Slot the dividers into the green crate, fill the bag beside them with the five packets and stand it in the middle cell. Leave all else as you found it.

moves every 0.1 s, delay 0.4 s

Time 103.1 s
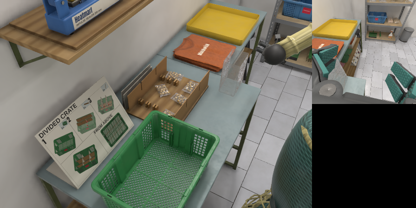C545 R637714554530552580585525453112e724624512

hold
R500498500
R500495500e500495500
R500491500e499490500
R499487499e499486501
R499482499e500483500
R500478500e501480499
R500475500e502479498
R500476500e502479498
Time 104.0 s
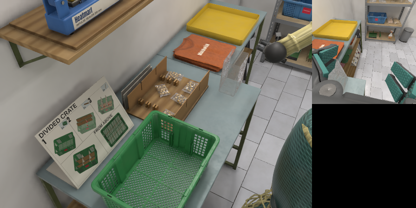C545 R637711554530552580585525453112e724622512

R500479500e501480499
R500480500e500480500
R500480500e500480500
R500481499e499480501
R500480499e499480501
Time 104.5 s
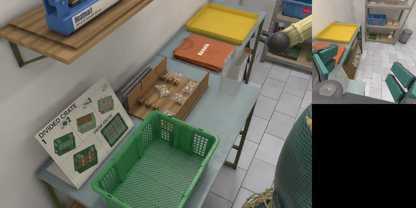C545 R637698554530552580585525453112e725611511

R499478500e500479500
R499479500e500479500
R500479500e500479500
R500480500e499479500
R500479500e500479500
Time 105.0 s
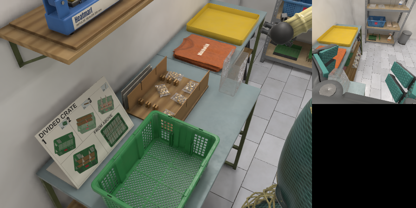C545 R637687554530552580585525453112e725600512

R500479499e500479500
R500478499e500479500
R500480500e499479500
R499480500e499479500
R499479500e500479500
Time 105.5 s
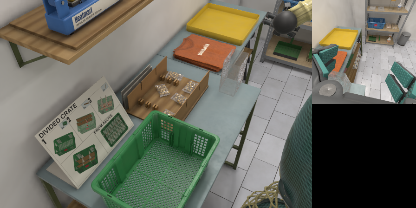C545 R637675554530552580585525453112e725587511

R500479500e500479500
R500479500e500479500
R500479499e500479500
R499479499e500479500
R500480500e500480500
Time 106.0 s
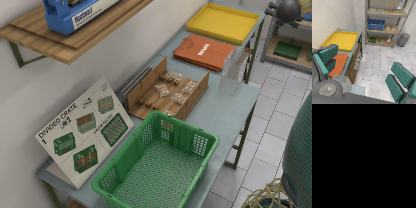C545 R637663554530552580585525453112e725575511

R500481500e499480501
R500483500e498480502
R499488500e497483502
R499493500e498490501
hold
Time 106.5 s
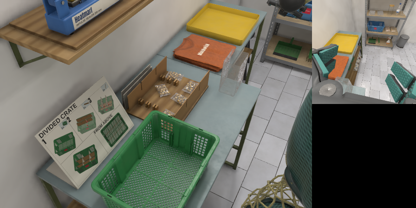C545 R637652554530552580585525453112e725564512

hold
hold
B500500504
B500500513
B500500526
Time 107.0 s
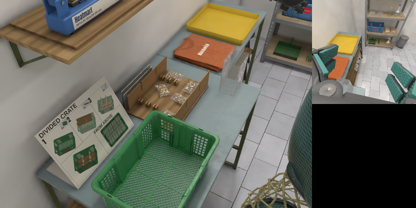C545 R637649554530552580585525453112e724559512

B500500538
R498500499 B500500550
R498499499 B500500559
R498499499 B500500567
B500500572
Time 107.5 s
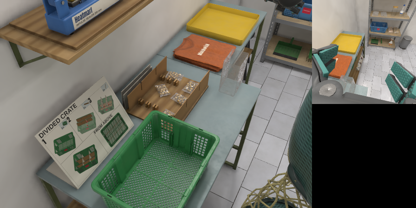C545 R627649551524552582588525459112e717559516

B500500575
B500500575
B500500574
B500500570
B500500563
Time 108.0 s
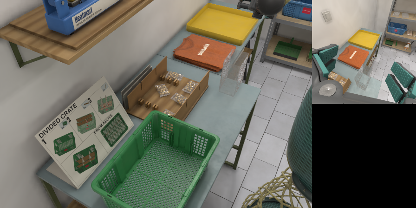C545 R596649539505552586595525480112e694559524

B500500554
B500500543
B500500532
R501500501 B500500519
R501500501
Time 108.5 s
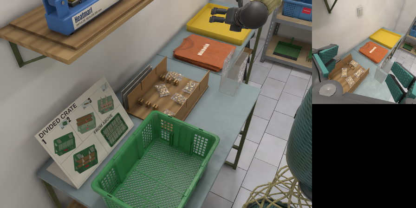C545 R562649514481551584597525507112e658559527

R502500501
hold
hold
R499499499
hold
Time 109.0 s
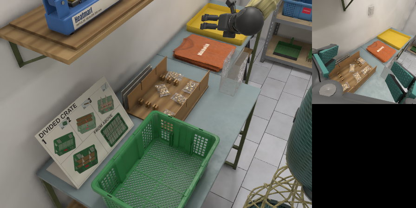C545 R556649508476551582596525513112e651559526

hold
R500506502497496494500
R499512505494491488500
R498514507493489485500
R498514507493489485500
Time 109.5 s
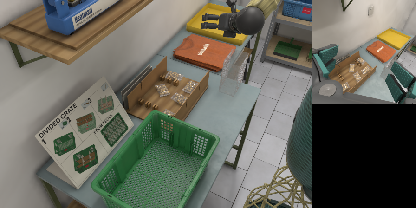C545 R556648508476552582596525513112e651559527

R498513505493489486500
R499514504493489486500
R499514505493489486500
R499514507493488487500
R498514506493487489500
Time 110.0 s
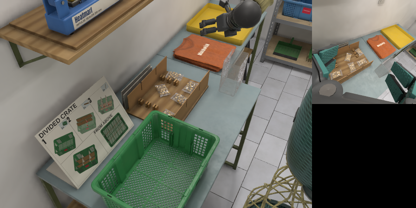C545 R556655511476566572596505528112e653564536

R498514505492486489500
R499514505492486489500
R499514506493486489500e504522524
R499514506492486490500
R498514506492486491500
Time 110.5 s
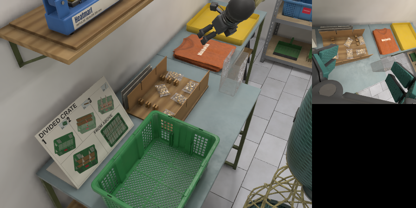C545 R555664514479581555584486552112e656575551

R498515506492485492500
R499515506492485493500
R498515506491485493500
R498515506491484493500
R498515506491484495500
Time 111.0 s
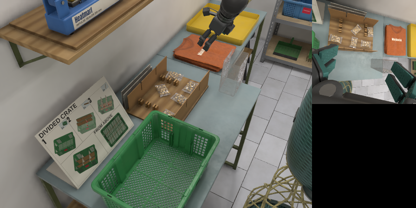C545 R554672517483591537563481575112e658587563

R499515506491484496500
R499515506491483497500
R498516507491483498500
R498516507491484498500
R498516506491484498500
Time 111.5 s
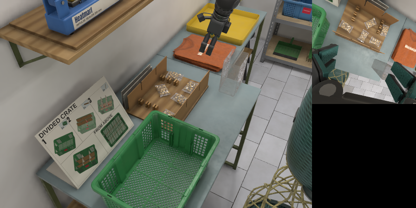C545 R553680521485598516535490593112e662601574

R498516506491483500500e507530516
R498516507491483502500e510532516
R498517507491484503500
R498517507491484503500
R498517507492484504500
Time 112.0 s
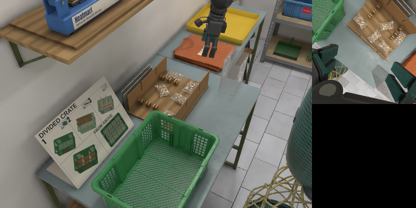C545 R552688524487599497507504600112e665612581

R498517507492484506500
R498518507492484507500
R498518508492484508500
R497518508492485509500
R497519508492486509500
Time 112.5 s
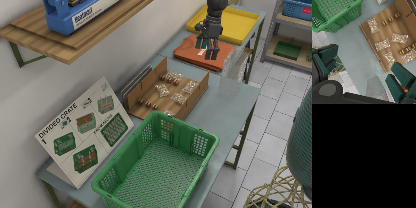C545 R551698528484595474472521594112e671631589

R497519508493486511500
R497519508495487513500
R498520509495487513500
R498520509495487513500
R497521509496489515500
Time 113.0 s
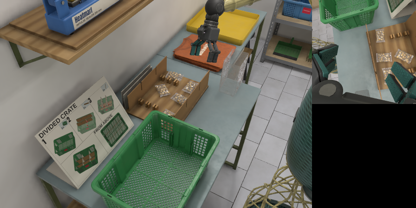C545 R550708533479587456443526578112e676645593

R497520509498490516500
R497520510499491517500
R497519509499491516500
R498512505500495510500
R499504501
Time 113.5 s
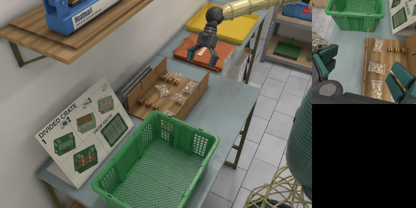C545 R548720538469576444421512560112e683658595

hold
R500499498500500500500
R500500499
hold
R500501499500500500485
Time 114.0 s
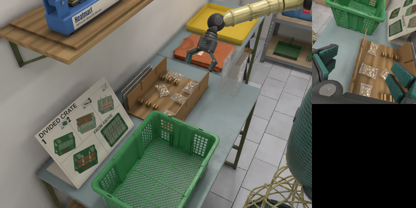C545 R548725541462571440416500554112e686664595

R498507495
R496514491500500500462
R493523488
R492529485500499500460
R492531484500499500474
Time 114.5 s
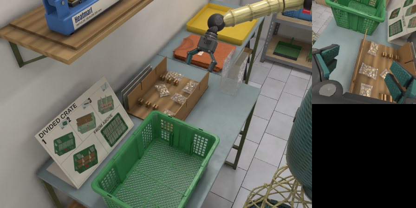C545 R548726541462571440416500553100e686664595

R492530484500500500470
R493529487
R495529490500500500500
R497526495
R499524498
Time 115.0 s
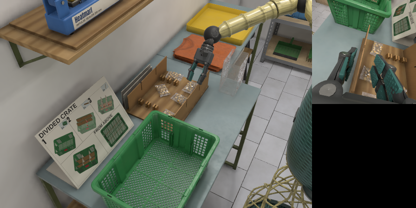C545 R543741533463571440415500553031e677669596

R500523498
R500522498
R500513500
hold
hold
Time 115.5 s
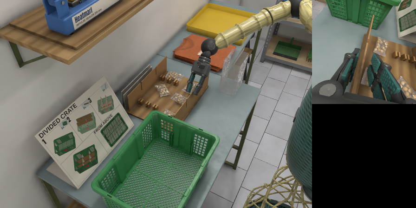C545 R542756530463570439415500552028e672675595

R500499499500500500472
hold
hold
hold
hold
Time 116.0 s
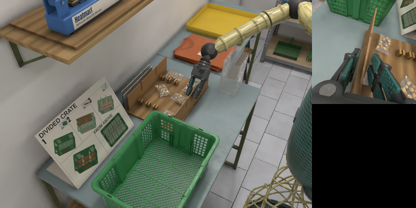C545 R542759530463570439415500552028e671676595

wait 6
R500499499
hold
hold
hold
R499484499
R499468499
R500459499
R501456498
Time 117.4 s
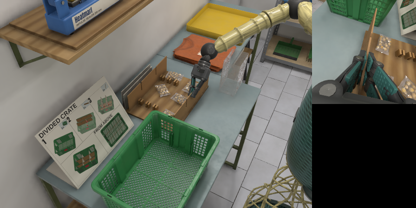C545 R542759530463570439415500552003e671676595

R499452498
R497451496
R494453488
R490456481
R485460473
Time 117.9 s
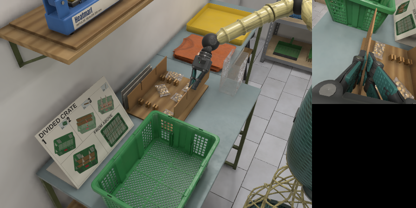C545 R542743530462570440415500553003e674669596

R482464467
R480468463
R478472460500500500500
R477479458
R476485456e460486490
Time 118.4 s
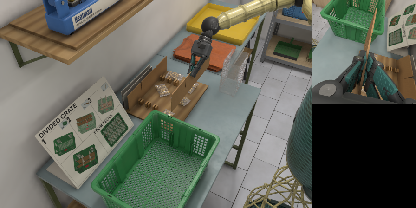C545 R536716520463571440415500553003e668657594

R477491458e461488489
R477495460e462489488
R477500459e460491486
R476504457
R476507455
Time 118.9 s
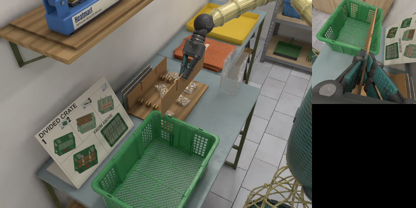C545 R526705500463571440415501552003e652649591

R476509454
R475509454
R474509455
R475509454
R475510454
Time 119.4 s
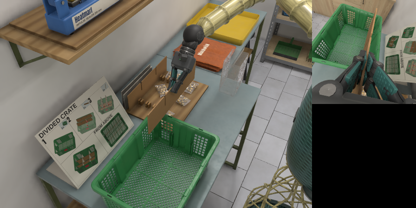C545 R511706475464571440415501552003e624642580

R475510454e458490465
R475509455
R474509455
R475509456
R480508463
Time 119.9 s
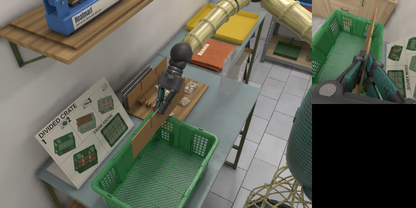C545 R499711452463571440415501552003e604640567

R485506473
R492503486
hold
hold
hold
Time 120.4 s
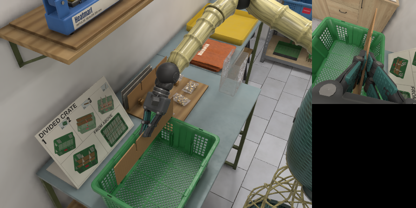C545 R485716429464571440415501552003e584638548

hold
hold
R501511500
R503524500e496506498
R505536499e494511497
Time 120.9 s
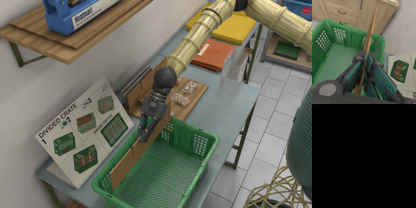C545 R483716425463571440415500553003e581638544

R505541498500499500500e493516497
R505541499
R503536500
R502530500
R501526500
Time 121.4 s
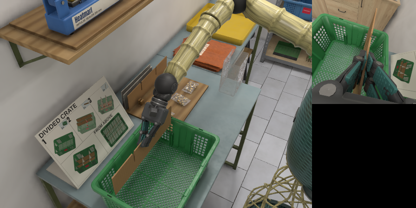C545 R485728425463571440415500552003e579644543

R500526500
R500528500
R500529500e493512493
R500527500e494512494
R500524500e495512495
